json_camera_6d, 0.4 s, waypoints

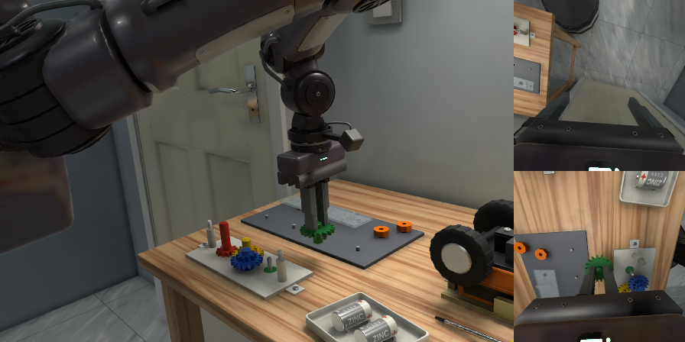R 97 79 790, 10 96 28, -75 26 -61, 14. L -269 -216 1136, 9 96 27, -75 -11 65, 110. Base. Camera 373, -9 -96 -28
{"right": {"position": [0.097, 0.079, 0.790], "rotation": [0.658, 0.145, -0.739, -0.746, 0.257, -0.614], "gripper": 0.014}, "left": {"position": [-0.269, -0.216, 1.136], "rotation": [-0.652, 0.267, -0.710, -0.753, -0.113, 0.649], "gripper": 0.110}, "base": [0.000, 0.000, 0.000]}

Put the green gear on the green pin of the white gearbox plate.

{"right": {"position": [0.023, 0.090, 0.772], "rotation": [0.698, 0.132, -0.704, -0.710, 0.256, -0.656], "gripper": 0.010}, "left": {"position": [-0.269, -0.216, 1.136], "rotation": [-0.652, 0.268, -0.710, -0.753, -0.112, 0.649], "gripper": 0.110}, "base": [0.000, 0.000, 0.000]}
